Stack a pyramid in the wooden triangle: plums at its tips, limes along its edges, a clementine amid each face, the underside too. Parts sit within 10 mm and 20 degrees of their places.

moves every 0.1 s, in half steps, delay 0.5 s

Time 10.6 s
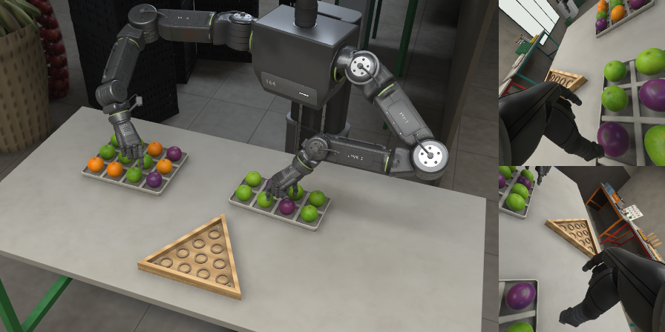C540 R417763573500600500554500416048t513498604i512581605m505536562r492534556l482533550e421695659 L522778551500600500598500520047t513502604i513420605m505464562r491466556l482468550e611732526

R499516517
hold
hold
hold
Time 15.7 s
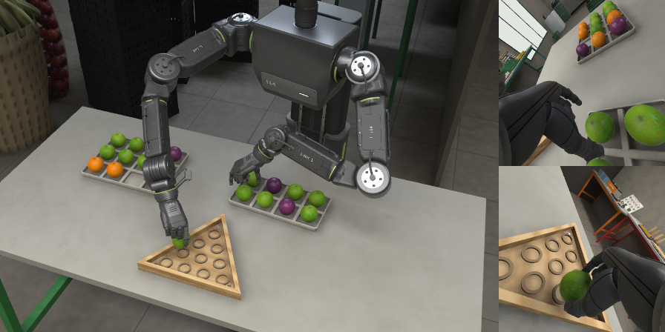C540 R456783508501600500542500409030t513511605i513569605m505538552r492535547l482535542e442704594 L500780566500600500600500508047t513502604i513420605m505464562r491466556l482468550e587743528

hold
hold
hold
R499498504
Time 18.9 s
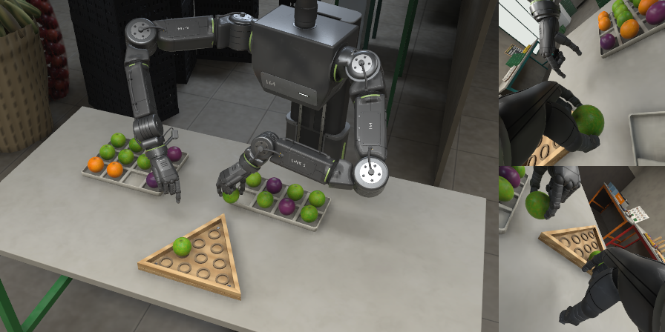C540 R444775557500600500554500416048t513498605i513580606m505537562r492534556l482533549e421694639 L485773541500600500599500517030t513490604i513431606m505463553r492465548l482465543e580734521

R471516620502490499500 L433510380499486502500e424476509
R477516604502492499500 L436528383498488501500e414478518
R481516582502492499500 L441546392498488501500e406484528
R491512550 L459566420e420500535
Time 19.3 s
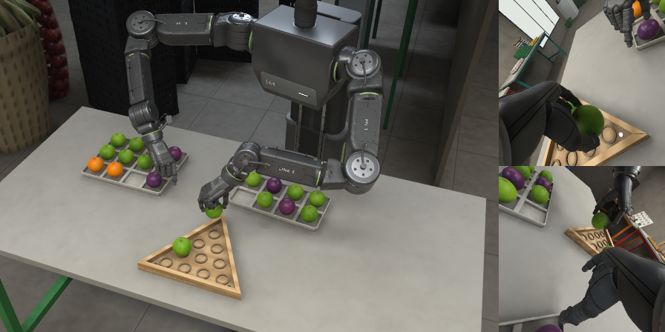C540 R440777575500600499558499419048t513498605i513580606m505537562r492534556l482533549e422697659 L475770523501600500597499523030t513490604i513431606m505463553r492464547l482465543e571730520

L476574453e441512535
L492568479e464516529
L500550494
L504528501498498501500
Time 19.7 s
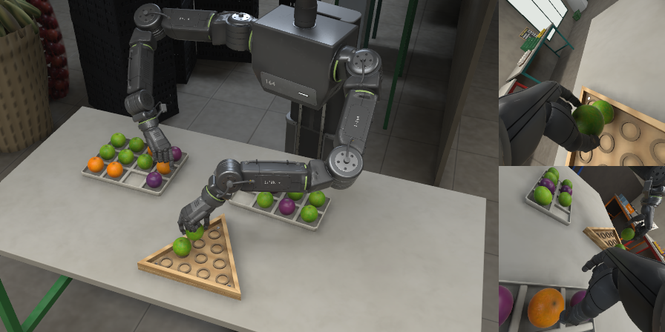C540 R435780594500600499562499422048t513498605i513580606m505537562r492534556l482533549e426698675 L463773503501600501595499530030t513490604i513431606m505463553r492464547l482465543e557726522

R502498501 L505512503
hold
hold
hold
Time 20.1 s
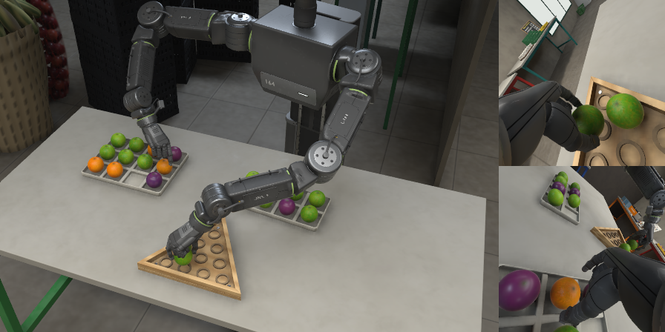C540 R434781598500600500564500423048t513498605i513580606m505537562r492534556l482533549e427698677 L458785494500600501594500533030t513490604i513431606m505463553r492464547l482465543e549728527

hold
hold
hold
R504498499
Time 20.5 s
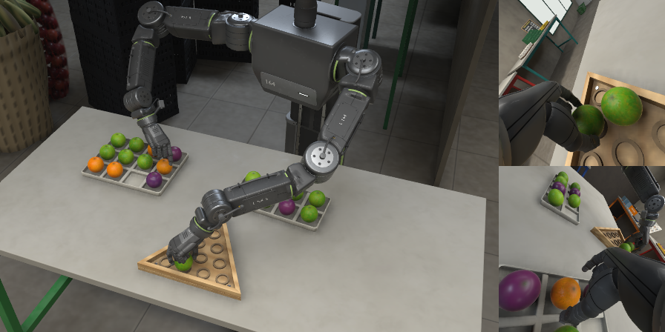C540 R434781598500600500564500423048t513498605i513580606m505537562r492534556l482533549e427698677 L458787494500600500594500534030t513490604i513431606m505463553r492464547l482465543e549729527

L503496503
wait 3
R502528501t500502500i500498500 L504502501t500490499i501509499
R502556499t500508500i500492500 L504506501t500497500i500503500
R502560501t500511500i500489500 Lt500501500i500499500
R502540499t500511500i500489500 Lt500501500i500499500
R502518501t500502500i500501500 Lt500502500i500499500
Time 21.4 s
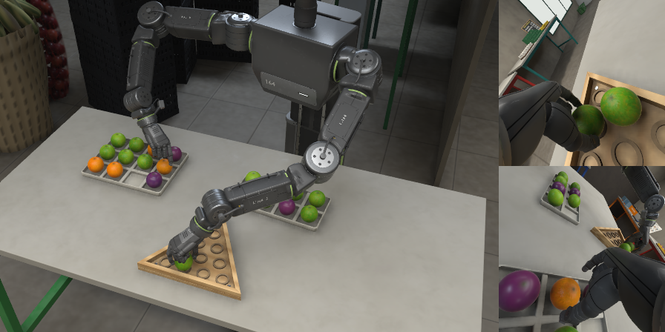C540 R434781598500600500564500423048t513498605i513580606m505537562r492534556l482533549e427698677 L458786494500600500594500534031t513490604i513431606m505463553r492464547l482465543e549729527

Rt500502500i501497500m500500499r500500499 L504496501t500502500i500498500
Rt500507500i501492500m500500498r500500497l501501498 L502488501t500505500i500494500m500500501r500501501l500500501
Rt501510499i501489499m500500497 L504476501t500509500i500491500m500501505r500500503l501502502
Rt501510499r500500498l501500498 L510454507500504500500t500507500m500501506r500501503l500501503
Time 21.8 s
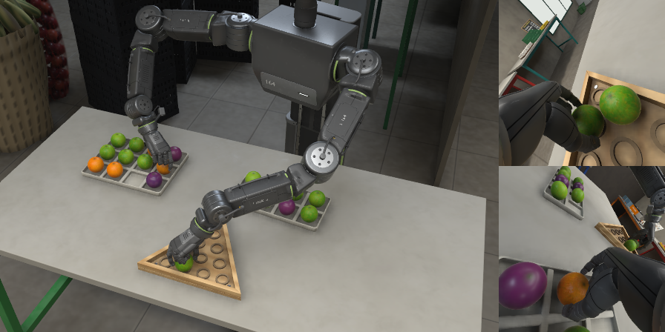C540 R434789598501600500564500423033t513508605i512570606m505537562r492534556l482533549e425701672 L458787494500600500594500534033t513492604i513430605m505463553r492464547l482465543e549729527

Rt501513499i501488499m500500497r500500498l500500498 L523438514500510500500m500501506r500503504
R504494501t500513499i500487499r500500498 L544440531500522500500m500500504r500502503l500501505
R504488501m500500497r500500498l500500498 L565454546500532500500m500500503r500501503l501501504
R505466496r500500498 L579472559500538500500
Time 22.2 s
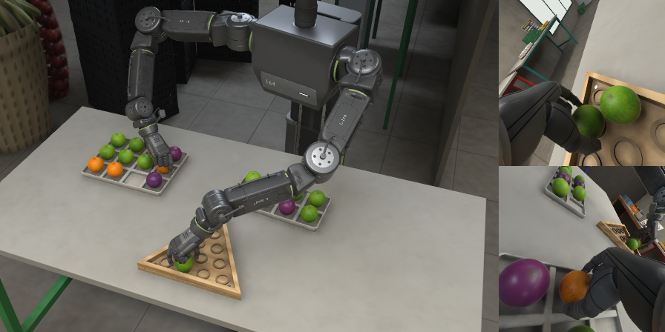C540 R434790598500600500564500423032t513509605i513569606m505537559r492534553l483533548e425701672 L458785494500600500594500534044t512499605i513422606m505463556r492464549l482466544e549728527

R507444490500502500500 L584484562500540500500r500500502
R518430460500506500500i502488498m500500498r500500498l500501498 L584490564502542499500l500500501
R530430427500510500500 L586494563502542499500e581498486
R540440397500512500500 L584498562502542499500r500499501
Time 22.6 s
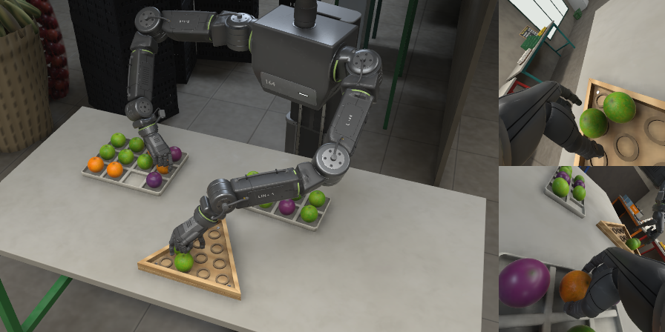C540 R434789598501600500564500423031t513509605i512568606m505537556r492534551l482533545e425701672 L465776500500600499598500521047t513502605i513420606m505464562r492467553l482468549e559727522

R544450384498514501500m500501499r499501499l500501499 L583502560502542499500
R549460378498516501500 L584504562502542499500r500500501
R549468378498518501500e480480385 L584504564502542499500
R549472378500518500500 L584504564502542499500
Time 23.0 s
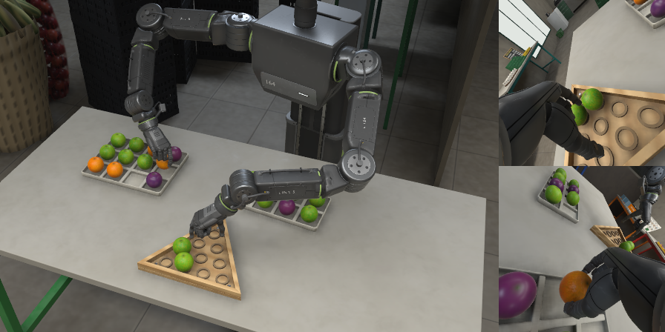C540 R437779591501600500561500421031t513509605i513568605m505537553r492534549l482534543e425699673 L479774510500600499600500498047t513502605i513420606m505464562r492467555l482468550e574729519

R548478376500516500500t501513499r500501499 L584506564502542499500
R550482376498516501500 L584508564502542499500
R550484374498516501500 L584508564501542498500
R550488374498518501500e524486371 L584508564501542498500
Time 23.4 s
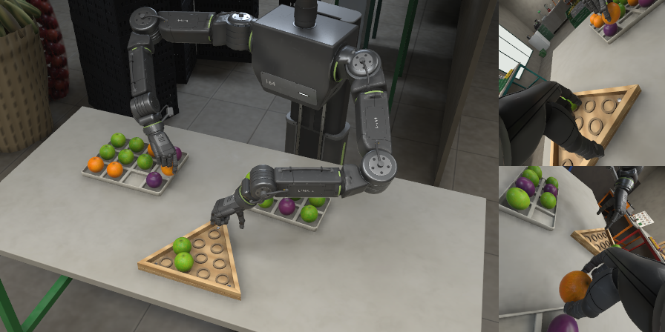C540 R444773570500600500553500415031t512509605i513568605m505538553r491535548l482535543e421696657 L493775520499600499597500474047t513502605i513420606m505464562r492466556l482468550e587728518

R548492374498518501500e534488370 L582510564502542499500
R548498374498518501500 L582510562502542499500
R548504376499518502500 L582512562502542499500
R548510376499516502500 L582512564502542499500
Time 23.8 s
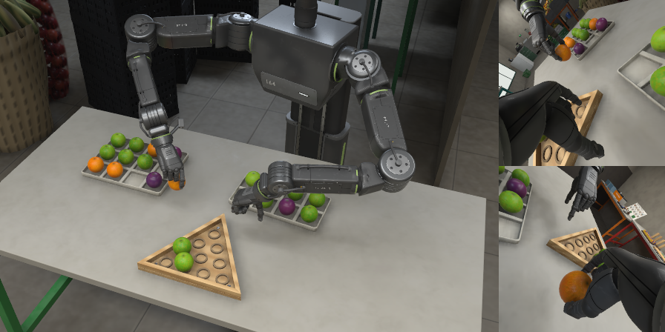C540 R452770549501600501545500411031t513509605i513568605m505538553r491536547l482535543e421693635 L506776531500600499588500452047t513502605i513420606m505464562r492466556l482468550e599728519

R547518377498516501500 L580514563502542499500e543484511
R546532381498516501500 L571514555502536499500
R542548391498516501500 L556514545499530498500
R531564419498512501500 L535510530
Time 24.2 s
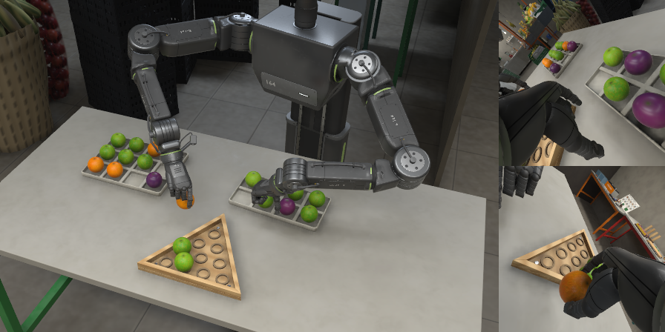C540 R460770527500600501536501407031t513509605i513568605m505538553r491536547l482535543e428692614 L520778541499600499574500432047t513502605i513420606m505464562r492466556l482468550e608726521

R518572451498508501500
R505564480
R499548496e523536485
R499526502
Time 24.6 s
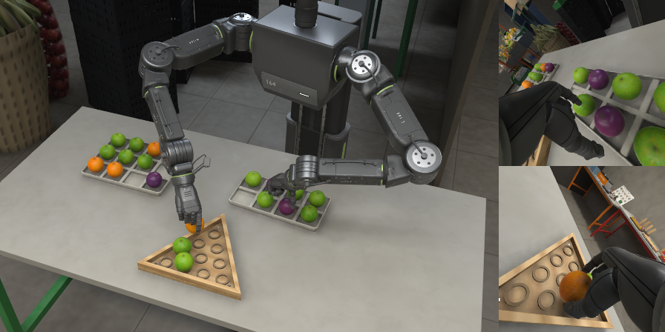C540 R467774509500600501529501404031t513509605i513568605m505538553r491536547l482535543e440698596 L530780549499600500560500420047t513502605i513420606m505464562r492466556l482468550e615724523

hold
hold
hold
hold
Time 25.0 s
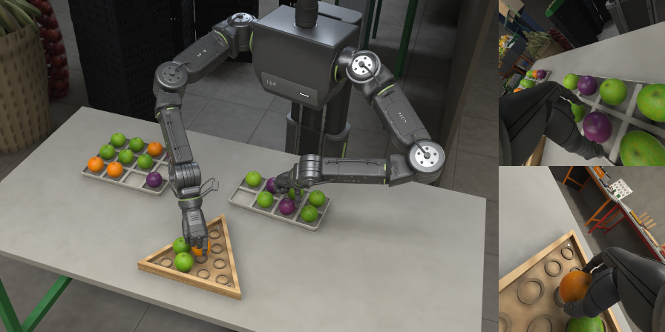C540 R470785503501600501525501403031t513509605i513568605m505538553r491536547l482535543e447708590 L533781551500600500557500418047t513502605i513420606m505464562r492466556l482468550e616724523

hold
R499498504
R497498505t502513499i500488499 L497500503
R498498507
hold
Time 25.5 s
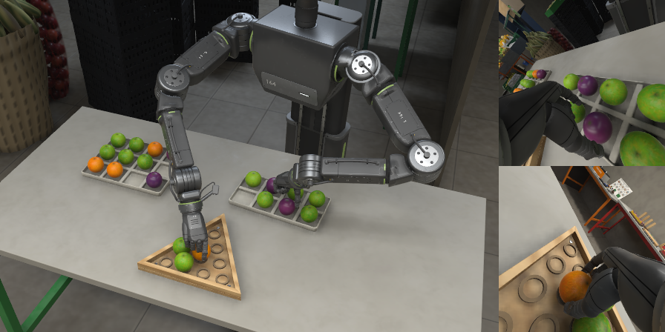C540 R470786503500600500525500403031t513509605i513568605m505538553r491536547l482535543e448708589 L533781551500600500557500418047t513502605i513420606m505464562r492466556l482468550e616724523

R499498504
hold
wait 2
R501500504t500506500i501494500 L501530504t500495500i500505500
R499504504t499500500i500499500 L499556502t500489500i500510500
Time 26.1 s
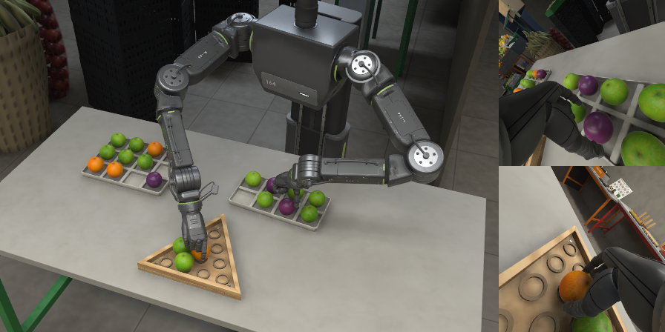C540 R469787503500600500525500403031t514509605i512568605m505538553r491536547l482535543e448708590 L532781551500600500557500418047t513502605i513420606m505464562r492466556l482468550e615724523

Rt500499500i500501500 L499560504t500489500i500511500
Rt500499500i500501500 L499540502t500489500i500510500
R501498504t500498500i500502500 L501518502t500498500i500503500r500500499
R501496504t500498500i500502500 Lt501493500i501506500m500500498r500500498l500499498
R501488504t500492500i500508500m500499504r500500502l500499503 Lt501489499i501511499m500500497r500500497l501500498
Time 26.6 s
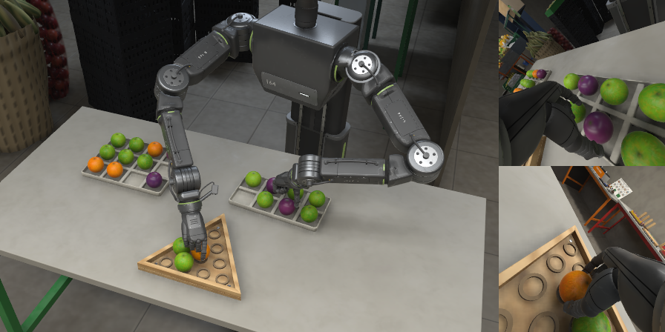C540 R469787503500600500525500403032t514509605i512569606m505538553r491536547l482535543e448708590 L532785551500600500557500418039t513497605i513425606m505464562r492466556l482468550e615726524

R499476504i500509500m500498506r500499503 Ll501500498
R495454512t499494500m500499506r500498504l500499505 Lt501487499i501513499m500500497r500500498l501500498
R489436526500498500500m500500505r500499505 Lr500500498
R473436559500492500500m500500504r500500503e444442551 L501498504m500500497r500500498l500500498
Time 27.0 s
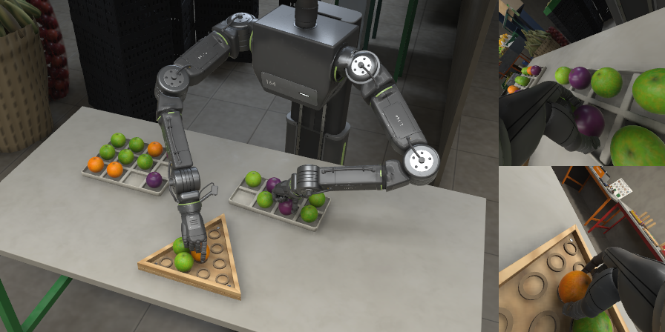C540 R469787503500600500525500403036t513507605i512571606m505538553r491536547l482535543e448708590 L532790551500600500557500418032t512492605i513430606m505464562r492466555l482467550e614728524

R455448592500488500500i501500500r500500503l500500501 L501490502r500500498l500500498
R443466616500486500500l500500501 L498470501
R438478627499486498500 L492446492500496500500m500500498r500500498l500500498
R437486630500484500500r500500501e432486619 L472436466500484500500
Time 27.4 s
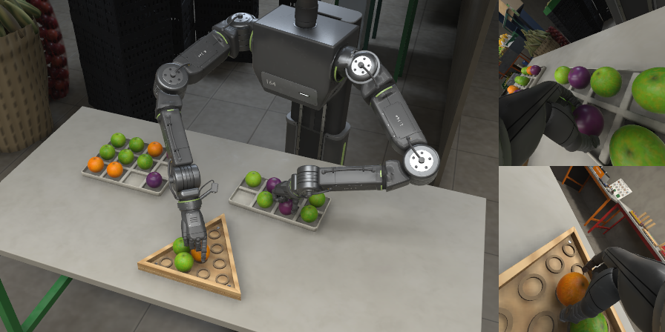C540 R469783504500600500525500403047t513499605i512580606m505536559r492534551l482534547e445704591 L532790551500600500557500418030t513490605i513432605m505464558r492467552l483467547e614728524

R437492630502484499500e442490620 L451438435500472500500
R439496629502484499500e453498621 L433450411500462500500m500499499r500499499l500499499
R439500629502484499500e462508625 L426460398500458500500
R437502630502484499500e471510626 L423468395500456500500
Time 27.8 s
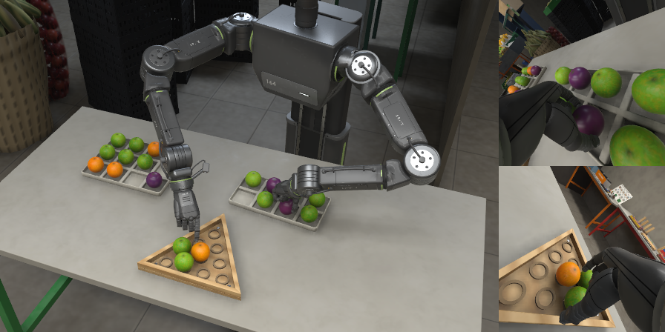C540 R461774518500600499531500405048t513498605i513580606m505536562r492534555l481534549e432696606 L532788550500600500557500418029t513490605i513432606m505464556r492467550l482467545e615726524

R437504630502484499500 L423474395501454502500
R437508630502484499500 L422482393499454502500m500499499r499499499l500499500
R438508627502484499500 L422486391498454501500
R436510628502484499500 L422490391498454501500
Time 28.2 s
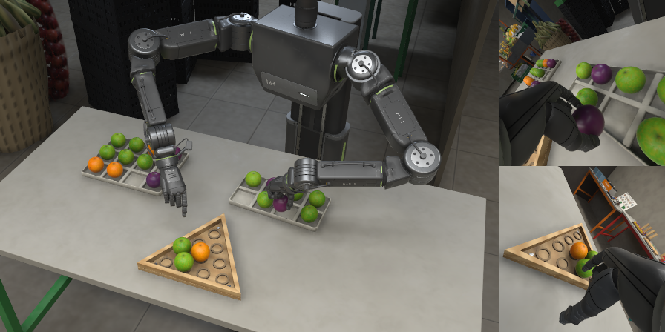C540 R451773539500600499539499408048t513498605i513580606m505536562r492534555l481534549e423695627 L524778539500600500569500428029t513490605i513432606m505463554r492466548l482466543e610724521

R438512627502484499500 L422494393498454501500e423498486
R436514628502484499500 L422500393498454501500e420498489
R436516628500484500500 L422508393496454501500e413498493
R438520627500484500500 L424518392496454501500e406502499
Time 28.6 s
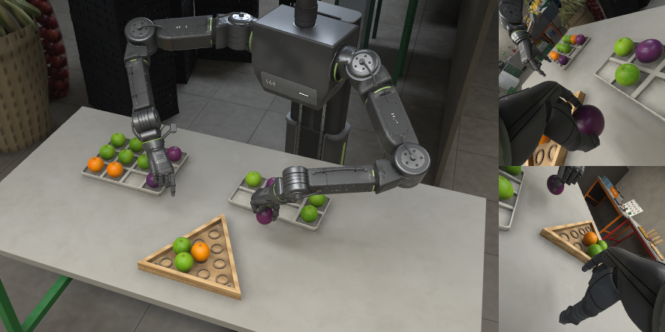C540 R438774563500600499549500413048t513498605i513580606m505536562r492534555l481534549e421697649 L509774519500600501587500451030t513490605i513432606m505462553r492465548l482465543e601725518

R441524624502484499500 L428530398496456501500e402504507
R451524605502486499500 L445548422498466501500
R462520579502490499500 L465560450498478501500
R478512548 L485558475498488501500
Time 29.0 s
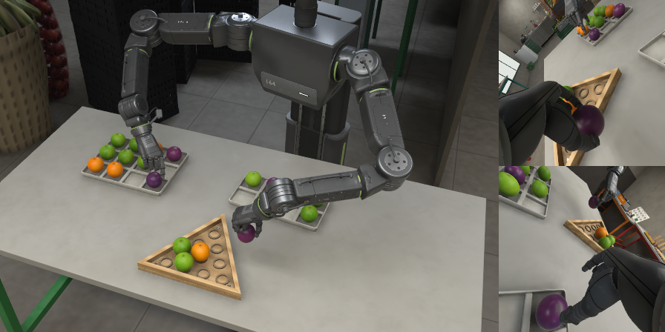C540 R429776581500600500555500417048t513498605i513580606m505536562r492534555l481534549e424699667 L497773503501600501596500473030t513490605i513432606m505462552r491465547l482465543e587724516

L497546490
R500500506 L501526498
hold
L502504501498500501500
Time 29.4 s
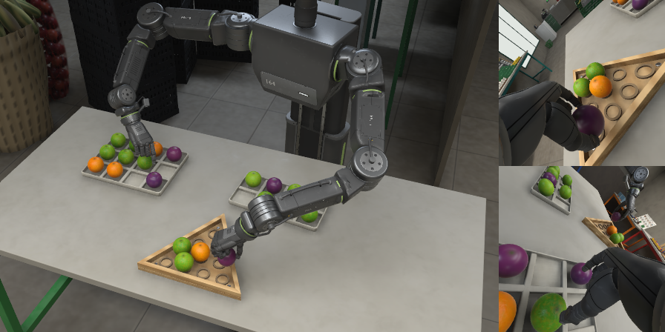C540 R419780601500600500562500422048t513498605i513580606m505536562r492534555l481534549e427699677 L485779487500600501600500496030t513490605i513432606m505462552r491465547l482465543e573726518

hold
hold
R502498501
hold
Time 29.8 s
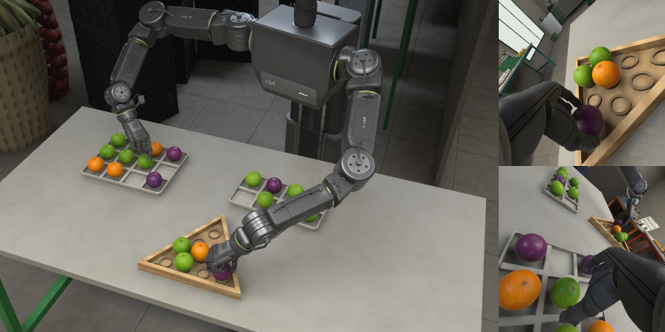C540 R417781605500600500563500423048t513498605i513580606m505536562r492534555l481534549e428699678 L484786485500600501600500499030t513490605i513432606m505462552r491465547l482465543e570728519

hold
R504498499 L506496500
R506498498
hold
hold
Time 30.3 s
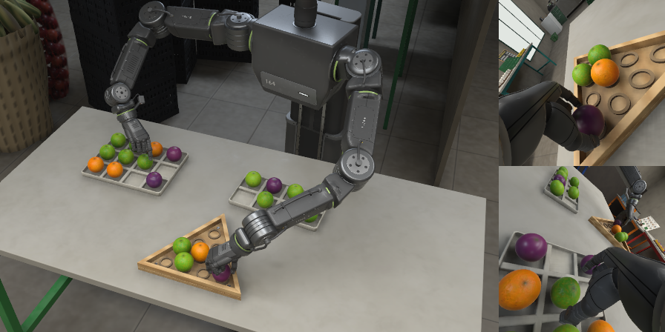C540 R417781605500600500563500423048t513498605i513580606m505536562r492534555l481534549e428699678 L484787485500600500600500499030t513490605i513432606m505462552r491465547l482465543e570728519

hold
L502498499
hold
R502516501t500504500i500495500l501499501 L502500501t501494499i500506499
R502546499t500509500i500490500 L504504501t501500500i500501500
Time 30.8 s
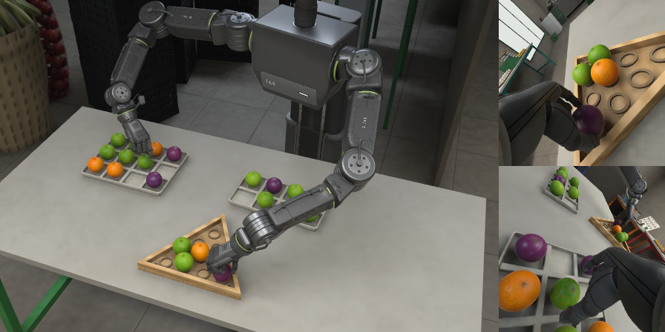C540 R417781604500600500563500423048t513498605i513580606m505536562r492534555l481534549e428699678 L484787485500600500600500499030t513490605i513432606m505462552r491465547l482465543e571728519

R502560501t500510500i500489500 Lt500501500i500499500
R502550499t500509500i500490500 Lt499501500i500498500
R502526499t500508500i500496500 L504500501t499502500i500498500
R502510501t500498500i500498500 Lt500502500i500498500
Rt500503500i500494500m500500499r500500499l500500499 L504494501t500508500i500492500m500501504r500501503l500500501
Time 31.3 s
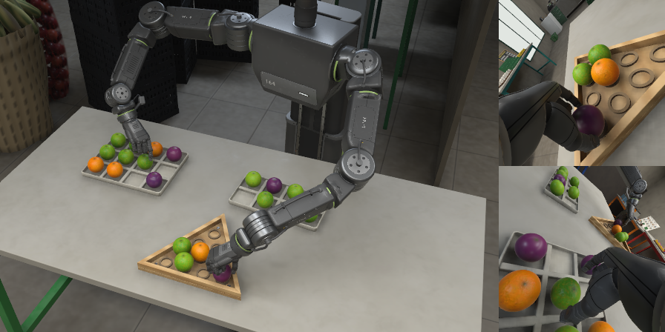C540 R417784605500600500563500423041t513502605i513575606m505536562r492534555l482533550e427700677 L484787485500600500600500499031t513491605i513432605m505462552r491465547l482465543e570728519

Rt501509500i501489499m500500497r500500497l500500498 L502484501t500509500i500491500m500502506l501502503
Rt501510499l501500498 L503464503m500502506l500502504
Rt501512499i501488498m500500497l501500498 L505444509t500503500m500500505r500500505l500501502
R502498501m500500497r500500498l501500498 L513438525m500500504l500500501
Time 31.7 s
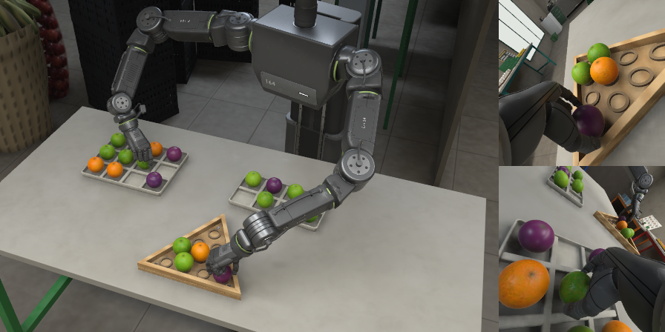C540 R417790604500600500564500423033t512507605i513569606m505536562r492534555l482533550e426702674 L485787484500600500600500499035t513493605i513429606m505462552r491465547l482465543e571729519

R502494501r500500498l500500498 L522448548500498500500l500500501
R502478499m500500497r500500498l500500498 L531466566r500500502e561488489
R504454499 L534480576l501500501
R515434479500498500500m500500498r500500498l500501498 L537490581502498499500l501500501
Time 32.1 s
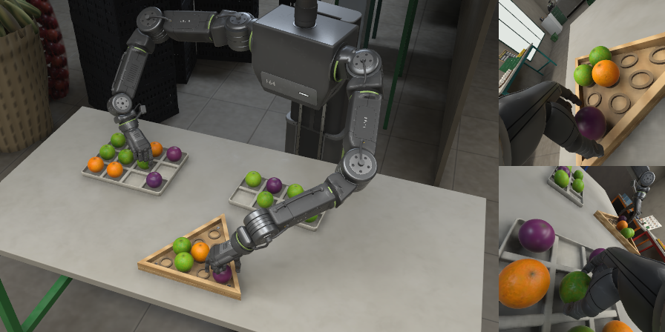C540 R417790604500600500564500423031t513508605i513567605m505536558r492534553l483533548e426702674 L485783485500600500600500499047t512502605i513420606m505464559r491466552l482467547e572727518

R532426450500496500500 L538498583502498499500l500500501
R548432420500494500500m500501499r500501498 L538504583l500500502
R559444400500494500500e479490446 L535506580502498501500
R563456393500494500500 L535508580502498501500
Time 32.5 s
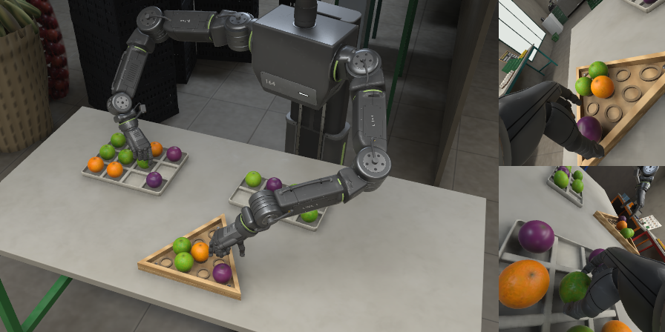C540 R417788604500600500563500423031t513508605i513567605m505536555r492534551l482533545e426701675 L489776494500600499600500500047t513502605i513420606m505464562r492466555l482467548e582725516

R566466388498494501500 L537506579500496500500
R568474387498494501500t500511499m500501499r500501499l500501499 L537508581
R570480385498494501500 L537508581500498500500
R568484387500494500500e488498389 L535508582502498499500
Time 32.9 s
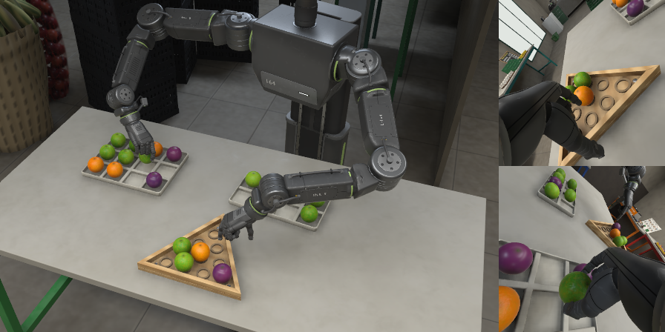C540 R425776591500600500566500425032t513508605i513567605m505537553r492534548l482534544e425699672 L495776509500600500600500502047t513502605i513420606m505464562r492466556l482467550e591726517

R568488386500494500500e494496383 L535508582
R568492386500494500500e502498381 L535508582502498499500
R568494386498494501500e510500381 L535510582500498500500
R568498386498494501500e519504376 L535510582
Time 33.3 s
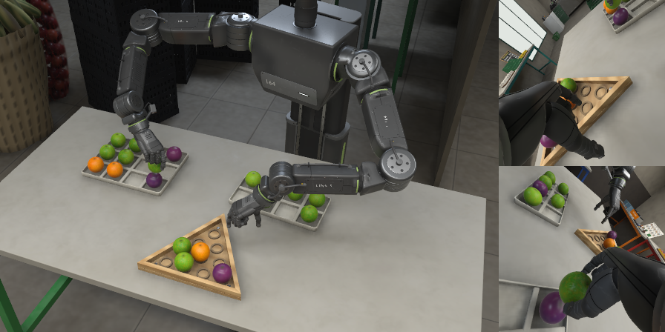C540 R434772574500600500568500427032t513508605i513567605m505538553r492535548l482535543e421699657 L500777521500600499600500504047t513502605i513420606m505464562r492466556l482467550e598728519

R568502387498494501500e528510378 L535508582500498500500
R568508387498494501500e537518380 L535508582502496499500
R568512387498494499500e547524379 L535506580
R566522388498494501500 L534506578
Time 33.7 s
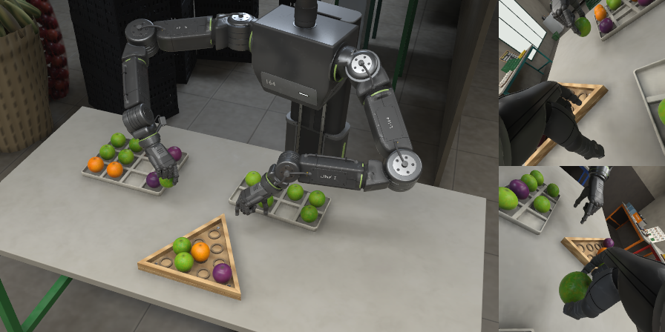C540 R447770552500600501571501430032t513508605i513567605m505538552r492535547l482535543e421698637 L507779536500600499600500505047t513502605i513420606m505464562r492466556l482467550e603731522

R565534390498494501500 L530504570500498500500
R555548408498494501500 L524502556
R538562435 L514500534
R521564465
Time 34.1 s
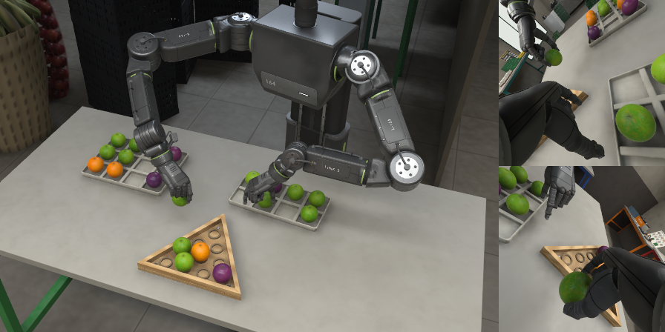C540 R458772533500600501574500433032t513508605i513567605m505538552r492535547l482535543e427700617 L512780550500600500600500507047t513502605i513420606m505464562r492466556l482467550e606735525

R507554488
R500536500
R499518504
hold
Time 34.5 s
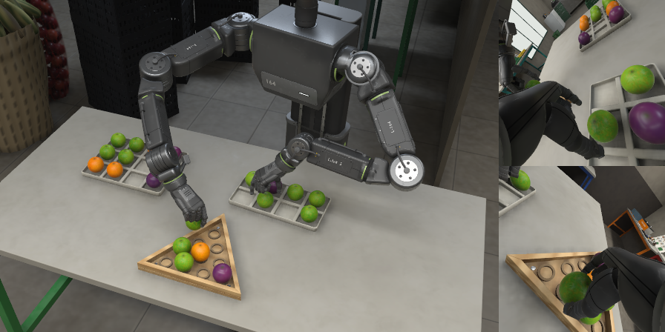C540 R467779519500600501576500435032t513508605i513567605m505538552r492535547l482535543e438708600 L516781558500600500600500508047t513502605i513420606m505464562r492466556l482467550e608738528

hold
hold
hold
hold
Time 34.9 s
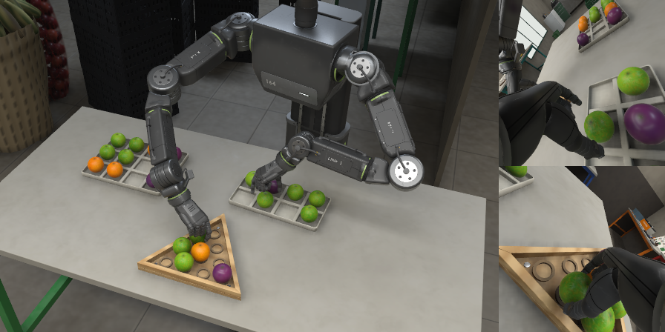C540 R467786517500600500576500435032t513508605i513567605m505538552r492535547l482535543e441714598 L516781558500600500600500508047t513502605i513420606m505464562r492466556l482467550e608738529

R499498502 L501500504
L499502504
R499498502
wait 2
R501500502t500509499i501492499r500501499 L501528502t500498500i500502500e501504502
R502504501t500503500i500497500r500501500e505498495 L501556502t500493500i500507500
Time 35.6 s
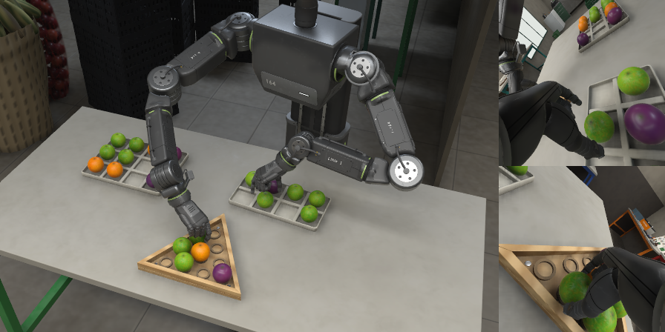C540 R467787517500600500576500435032t513508605i513567605m505538552r492535547l482535543e441714598 L516781558500600500600500508047t513502605i513420606m505464562r492466556l482467550e608738529

Rt500499500i500501500r500499500 L501560502t500489500i500511500
Rt500499500i500501500r500499500 L501542502t500490500i500510500
Rt500498500i500502500 Lt500491500i500508500
R501496504t500498500i500502500 Lt500499500i500502500
R501488504t500495500i500507500m500499501r500500501l500500501 Lt500495500i500506500m500500499r500500498l500500498
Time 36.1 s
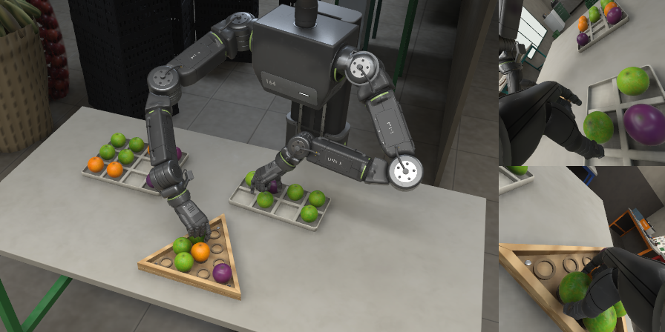C540 R467787517500600500576500435032t512508605i513567605m505538552r492536547l482535543e441714598 L516783558500600500600500508045t513501605i513421606m505464562r492466556l482467550e608739529

R499476504t500492500i500510500m500499505r500499503l501498502 Lt501490499i501510499m500500497l501500498
R493454510t500494500m500498506l500498504 Lr500500497
R486436523t500498500m500499506r500499505l500499503 Lt501487499i501513499m500500497l501500498
R463436554500502500500m500500505 L501498504m500500497r500500498
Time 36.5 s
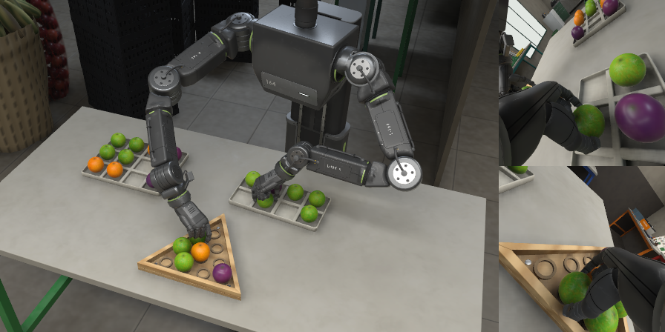C540 R467787517500600500576500435036t512505605i513570605m505538552r492535547l482535543e442713597 L516790558500600500600500508032t512492605i513430606m505464561r492466556l482467550e608741530

R443448585500504500500r499500503l500500501e436456582 L501490502r500500498l500500498
R426466608500506500500l500500501e434464604 L500468500i501513498m500500497r500500498l500500498
R420478616500506500500m500500501r500500502l500500501e441474614 L493446491500498500500
R419488618502506499500l500500501e451482615 L475432463500494500500i501512498r500500498l500499498
